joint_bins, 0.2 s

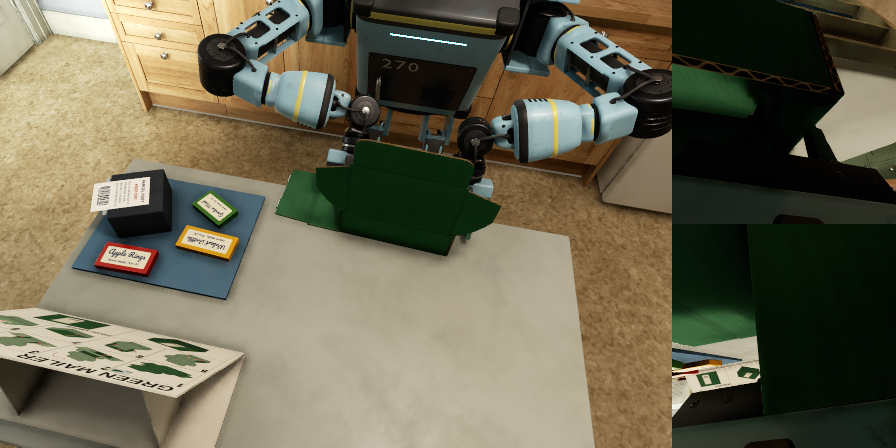R joints 115 34 -105 129 34 -87 102, 501 -111 928, 72 0 -69, 0 100 0, 2. L joints 127 33 -112 120 61 -74 91, 502 129 917, 47 3 -88, 4 100 6, 52. Torso joints 417. Base. Camera 1117 -38 1714, -58 -9 -81, -20 98 3

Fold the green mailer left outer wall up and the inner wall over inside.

127 127 127 127 127 128 128 0 121 131 131 128 121 138 134 121 129 128 128 128
